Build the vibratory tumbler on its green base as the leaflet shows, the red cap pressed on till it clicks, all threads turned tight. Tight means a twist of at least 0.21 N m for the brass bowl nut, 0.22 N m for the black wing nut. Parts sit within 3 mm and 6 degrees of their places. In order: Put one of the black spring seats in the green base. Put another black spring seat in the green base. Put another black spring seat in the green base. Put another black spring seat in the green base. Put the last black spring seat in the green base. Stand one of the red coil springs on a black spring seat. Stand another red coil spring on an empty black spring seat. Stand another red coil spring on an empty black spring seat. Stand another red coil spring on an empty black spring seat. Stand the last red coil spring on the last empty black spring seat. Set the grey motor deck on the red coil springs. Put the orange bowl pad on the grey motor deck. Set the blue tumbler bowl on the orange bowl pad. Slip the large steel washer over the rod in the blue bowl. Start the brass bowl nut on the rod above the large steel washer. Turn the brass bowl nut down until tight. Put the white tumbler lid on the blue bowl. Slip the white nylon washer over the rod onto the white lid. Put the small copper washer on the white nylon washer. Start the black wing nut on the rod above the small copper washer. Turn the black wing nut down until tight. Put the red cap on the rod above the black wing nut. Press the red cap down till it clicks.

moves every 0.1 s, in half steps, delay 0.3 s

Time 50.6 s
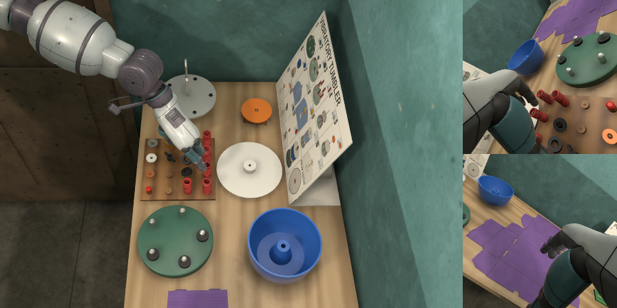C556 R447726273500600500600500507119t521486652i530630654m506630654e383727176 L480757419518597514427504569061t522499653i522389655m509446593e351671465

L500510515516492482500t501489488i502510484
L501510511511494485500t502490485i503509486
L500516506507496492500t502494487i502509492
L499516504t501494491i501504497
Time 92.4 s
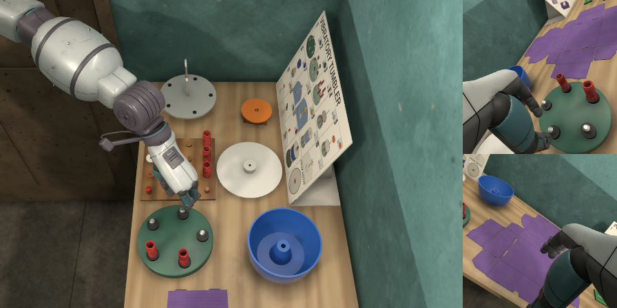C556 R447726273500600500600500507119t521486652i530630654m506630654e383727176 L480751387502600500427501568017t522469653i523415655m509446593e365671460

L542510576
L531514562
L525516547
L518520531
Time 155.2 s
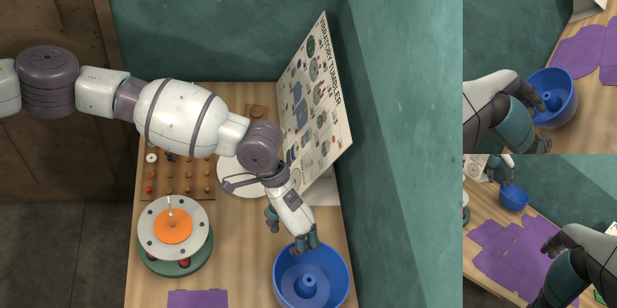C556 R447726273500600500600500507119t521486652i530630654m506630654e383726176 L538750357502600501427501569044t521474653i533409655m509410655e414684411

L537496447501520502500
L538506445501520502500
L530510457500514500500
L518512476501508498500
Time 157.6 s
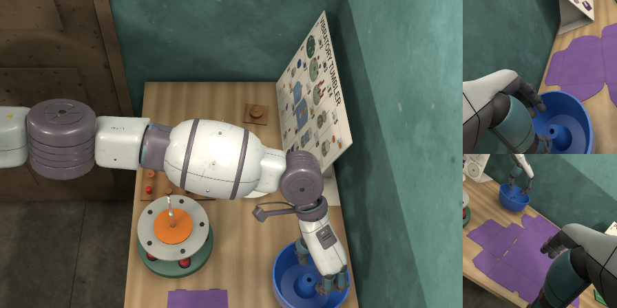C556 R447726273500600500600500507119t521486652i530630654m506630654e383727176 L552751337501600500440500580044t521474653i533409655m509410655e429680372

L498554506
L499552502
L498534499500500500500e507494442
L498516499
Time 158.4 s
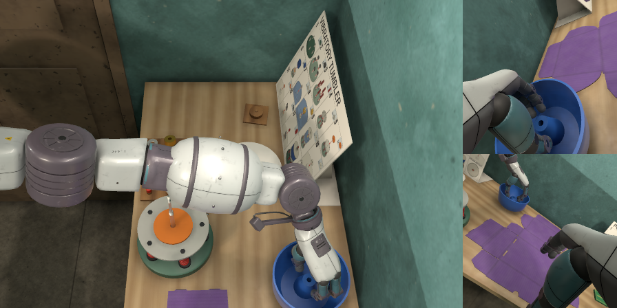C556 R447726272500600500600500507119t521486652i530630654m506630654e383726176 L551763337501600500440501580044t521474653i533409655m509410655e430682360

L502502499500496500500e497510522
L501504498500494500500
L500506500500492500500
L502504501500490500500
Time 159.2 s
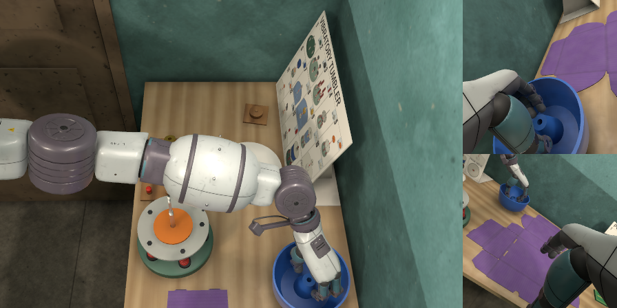C556 R447726273500600500600500507119t521486652i530630654m506630654e383727176 L551764337501600501434500575044t521474653i533409655m509410655e428686369

hold
hold
hold
hold
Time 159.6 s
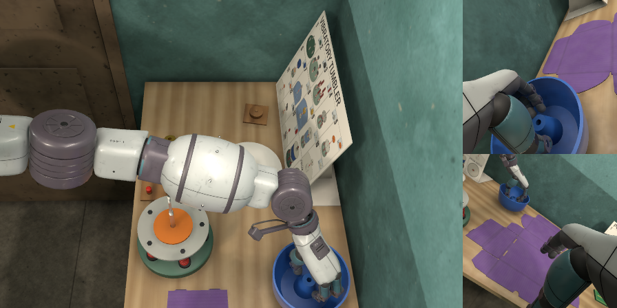C556 R447726273500600500600500507119t521486652i530630654m506630654e383727176 L551765337501600500431500572044t521474653i533409655m509410655e427687372

Lt500498500i500503500m500502500
Lt500494500i500506500m500506500
Lt500491500i500509500m500509500
Lt500489500i500511500m500511500
Lt500489500i500506500m500506500
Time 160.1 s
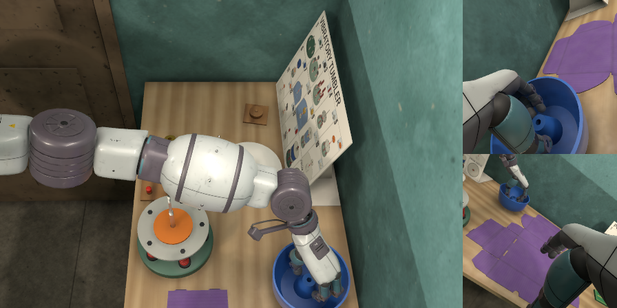C556 R447726273500600500600500507119t521486652i530630654m506630654e383727176 L552765337501600500431500572042t521473653i533411655m509411655e427687372

Lt500499499i500503499m500501499
Lt501491497i499506498m500504498
Lt502482494i499511496m500508496
Lt503475493i498514496m499511496
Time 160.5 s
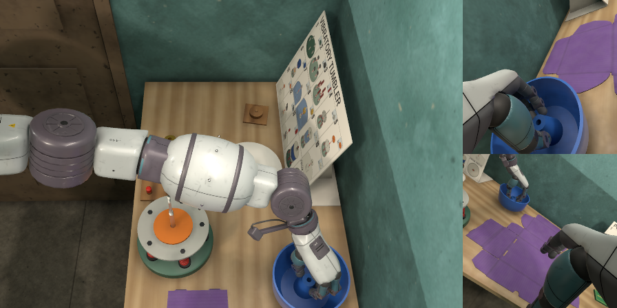C556 R447726273500600500600500507119t521486652i530630654m506630654e383727176 L552764337501600500431501572028t521467655i534417656m509419656e427687372

L500496500
L500490500m499511496
L500478500
L498462501i498514496
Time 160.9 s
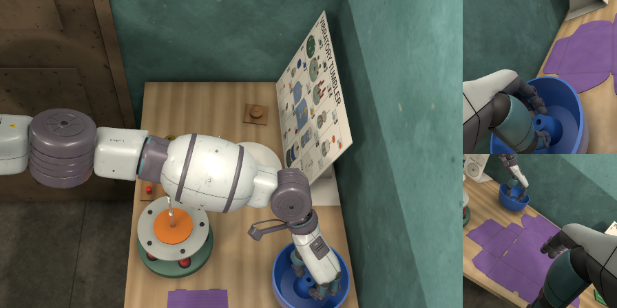C556 R447726273500600500600500507119t521486652i530630654m506630654e383727176 L552765337501600500431501572027t521466653i534418655m509420654e427687373

L484448505
L465438512
L443432522500500500500e464478631
L427428528e457470635
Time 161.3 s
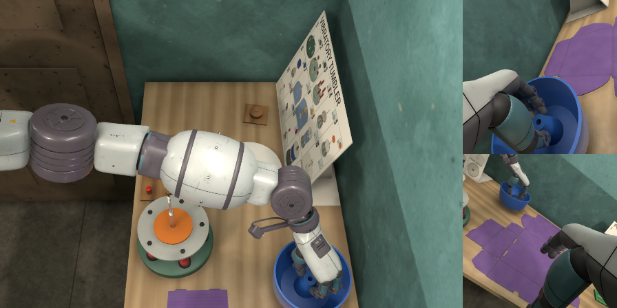C556 R447726273500600500600500507119t521486652i530630654m506630654e383727176 L551759337501600500431500572026t521466653i534418655m508420654e426685380

L418426529e451468625
L418424529e450468608
L418426527e450468594
L420426528e451466583
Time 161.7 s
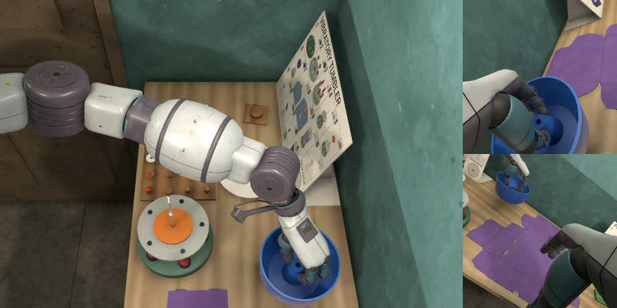C556 R447726273500600500600500507119t521486652i530630654m506630654e384727176 L539745342502600501431500572026t521466653i534418655m508420654e417680408

L422424529e451466577
L422426530e449468570
L422426529e449468566
L422422529e448464561
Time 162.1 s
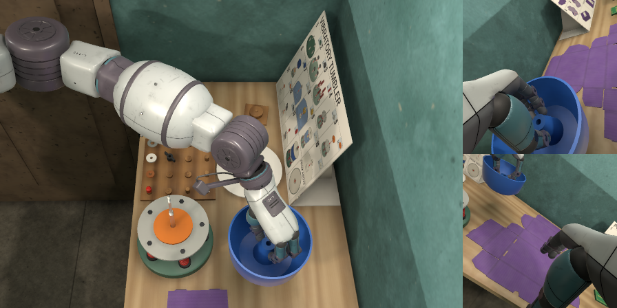C556 R447726273500600500600500507119t521486652i530630654m506630654e383727176 L522729348502600501431501572026t521466653i534418655m508420654e406673427

L420428528e447468557
L422424529e446468555
L420434530e444472552
L417448531e438478552
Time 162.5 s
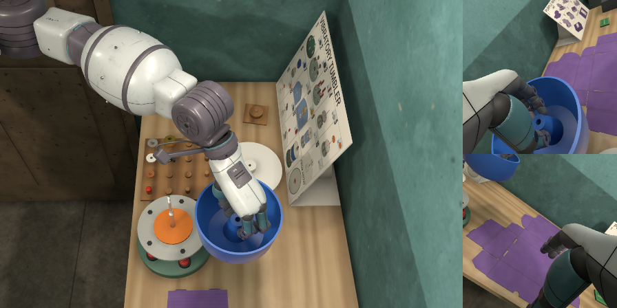C556 R447726273500600500600500507119t521486652i530630654m506630654e383726176 L505714354502600501431501572026t521466653i534418655m508420654e394666441

L420464530e437484548
L425480527e442490541
L438494525e448496534
L452498519e459496525
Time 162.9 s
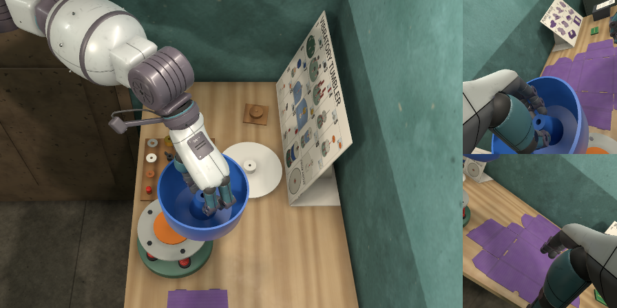C556 R447726273500600500600500507119t521486652i530630654m506630654e383727176 L488702360502600501431501572026t521466653i534418655m508420654e381661452

L469506512
L484510505
hold
hold
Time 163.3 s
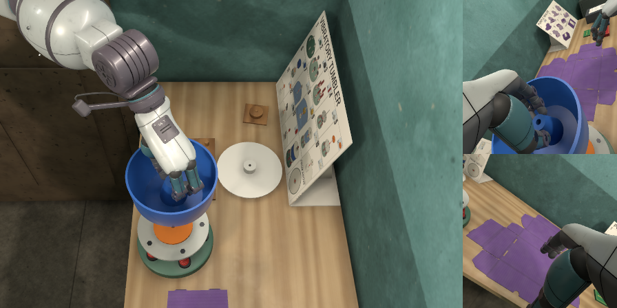C556 R447726273500600500600500507119t521486652i530630654m506630654e383727176 L476701365502600501431501572026t521466653i534418655m508420654e372660457

L500498500
hold
hold
L500496500
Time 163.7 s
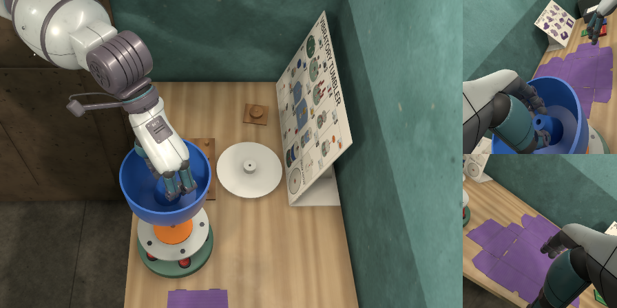C556 R447726273500600500600500507119t521486652i530630654m506630654e383727176 L475702365501600500431501572026t521466653i534418655m508420654e371661458

hold
hold
L500496500
hold
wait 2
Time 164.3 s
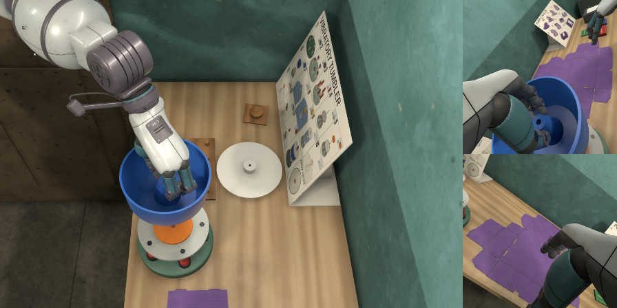C556 R447726273500600500600500507119t521486652i530630654m506630654e383727176 L475702365501600500431501572026t521466653i534418655m508420654e371661458

L498502499501500496500
L496508499502500494500
L496514501500500494500
L498522501
L500540500
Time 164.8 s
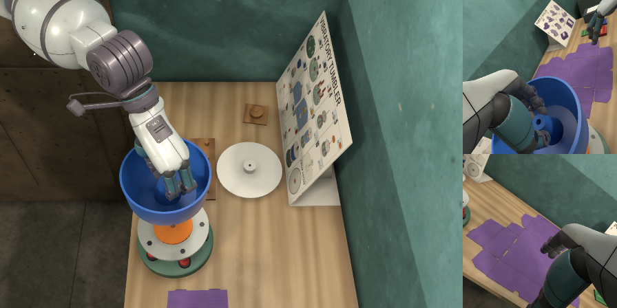C556 R447726273500600500600500507119t521486652i530630654m506630654e383727176 L475703365503600501431501572026t521466653i534418655m508420654e371661458

L500554500
L500558500
L500556500e498514499
L498552499e501512498
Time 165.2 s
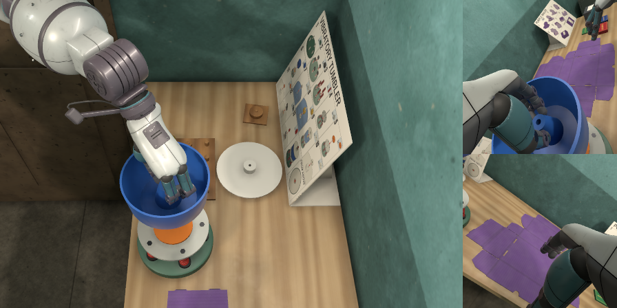C556 R447726273500600500600500507119t521486652i530630654m506630654e383727176 L474710365505600501431503572026t521466653i534418655m508420654e369664459

L498550499e499514498
L500556500e499518498
L500562500
L498562499
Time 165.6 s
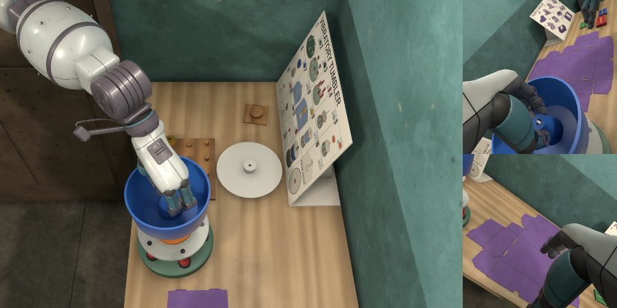C556 R447726273500600500600500507119t521486652i530630654m506630654e383727176 L474722365505600501431503572026t521466653i534418655m508420654e369668458

L501546498
L501534498
L498524499
L498510499
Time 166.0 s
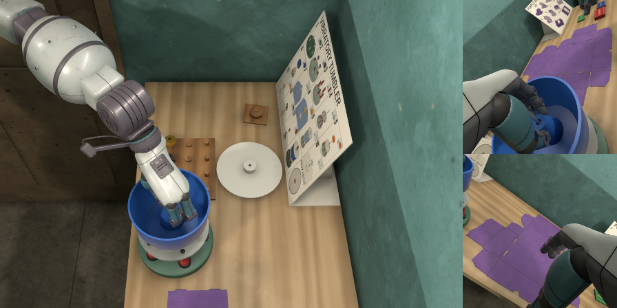C556 R447726273500600500600500507119t521486652i530630654m506630654e384727176 L475735365505600501431503572026t521466653i534418655m508421654e369672458

hold
hold
Lt502476493i498515496m501509497
hold
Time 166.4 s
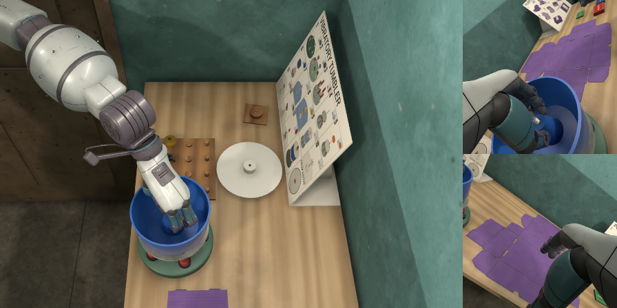C556 R447726273500600500600500507119t521486652i530630654m506630654e383727176 L475739365505600501431503572026t521466653i534418655m508421654e369674457

L500500500
hold
hold
L500502500t501488497i499507498m500505498
Lt501500500i499500500m500501500
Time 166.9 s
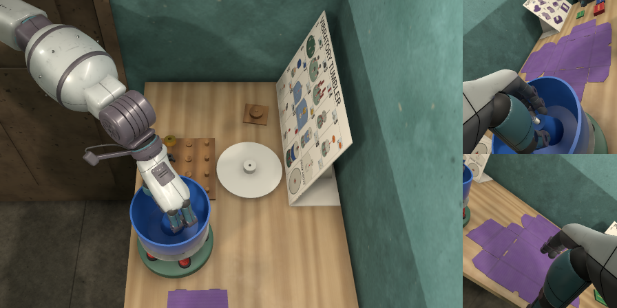C556 R447726273500600500600500507119t521486652i530630654m506630654e383727176 L475739365505600501431503572026t521466653i534419655m509420655e369674457

Lt500501500i500499500m500499500
hold
L500502500t500501500i500499500m500498500
Li500499500
Lt500504500i500495500m500494500
Lt501507499i499493499m500492499
Lt501506500i499495500m500494500
Lt501502500i500498500
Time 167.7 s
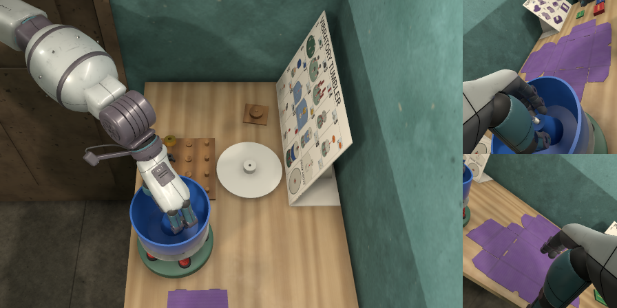C556 R447726273500600500600500507119t521486652i530630654m506630654e383727176 L474740365505600501431503572033t520469653i534415655m509417655e369674457

Lt500499500i500501500
hold
L500492500
L500480500
L500456500
L498432499e501470504
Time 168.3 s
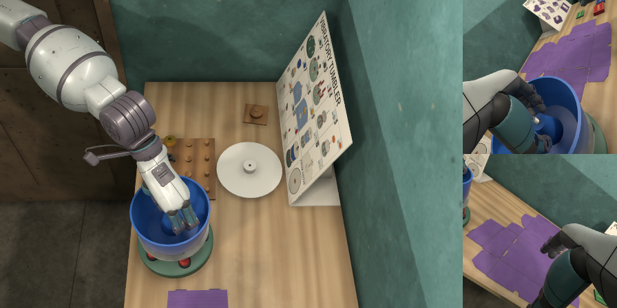C556 R447726273500600500600500507119t521486652i530630654m506630654e383727176 L474739365505600501431503572042t521473653i534411655m509411655e369674457

L498420499
L500420500
L500432500
L500444500
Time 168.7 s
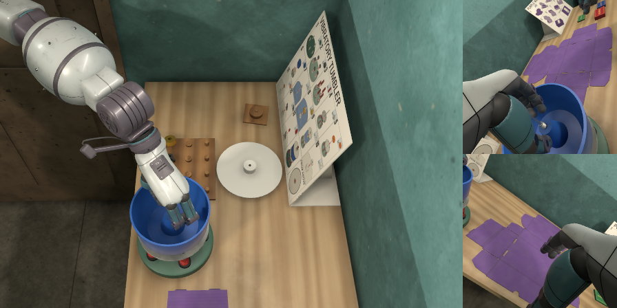C556 R447726273500600500600500507119t521486652i530630654m506630654e383726176 L474728365505600501431503572042t521473653i534411655m509411655e369669458

L502458501
L502472501
L500484500
hold
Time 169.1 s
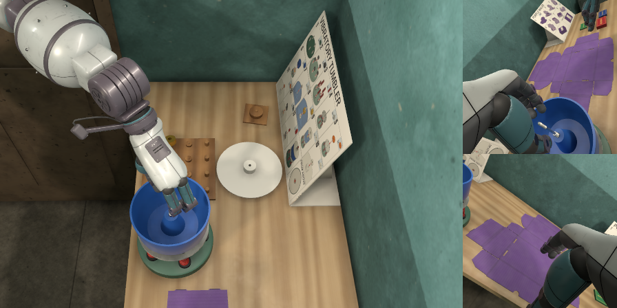C556 R447726273500600500600500507119t521486652i530630654m506630654e383727176 L474715365505600501431503572042t521473653i534411655m509411655e369665459

hold
L500500500
hold
Lt500501500i500498500m500501499
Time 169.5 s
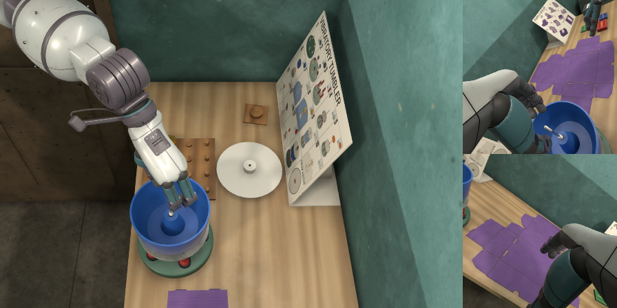C556 R447726273500600500600500507119t521486652i530630654m506630654e383727176 L474712365505600501431503572042t521473653i534411655m509411655e369665459

Lt500509502i498488502m499512493
Lt500524502i495476502m498530472
Lt500533500i491466499m498530454
Lt501529498i491474497m499519454
Lt500519497i493484496m501506468
Lm501502485
